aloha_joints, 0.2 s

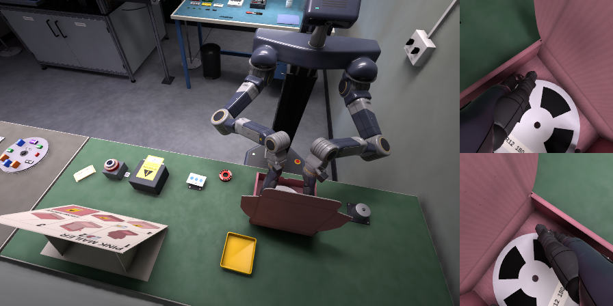R joints 22 73 -66 82 55 -87 137, 607 -35 927, 29 72 -63, 31 -69 -65, 28, tips 55 104 75, 26 141 100, 4 153 103, -18 145 97, -40 123 85. L joints 14 74 -65 77 53 -87 141, 607 -19 927, 28 -72 -63, -31 -69 66, 30, tips 55 -104 74, 26 -143 97, 5 -153 102, -18 -146 97, -40 -123 85. Torso joints 491. Base. Camera 991 -177 1699, -58 -11 -81, -21 98 1
[0.240, 1.290, -1.137, 1.343, 0.924, -1.519, 2.463, 0.31, 0.055, -0.104, 0.074, 0.026, -0.143, 0.097, 0.005, -0.153, 0.102, -0.018, -0.146, 0.097, -0.040, -0.123, 0.085, 0.391, 1.273, -1.145, 1.423, 0.961, -1.519, 2.393, 0.30, 0.055, 0.104, 0.075, 0.026, 0.141, 0.100, 0.004, 0.153, 0.103, -0.018, 0.145, 0.097, -0.040, 0.123, 0.085, 0.491, 0.000, 0.000, 0.000]

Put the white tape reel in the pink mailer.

[0.253, 1.278, -1.128, 1.353, 0.933, -1.502, 2.454, 0.29, 0.055, -0.104, 0.074, 0.026, -0.143, 0.097, 0.004, -0.150, 0.106, -0.018, -0.135, 0.108, -0.039, -0.122, 0.085, 0.403, 1.260, -1.136, 1.430, 0.970, -1.502, 2.383, 0.28, 0.055, 0.104, 0.075, 0.026, 0.143, 0.097, 0.004, 0.151, 0.105, -0.017, 0.133, 0.109, -0.040, 0.123, 0.085, 0.491, 0.000, 0.000, 0.000]
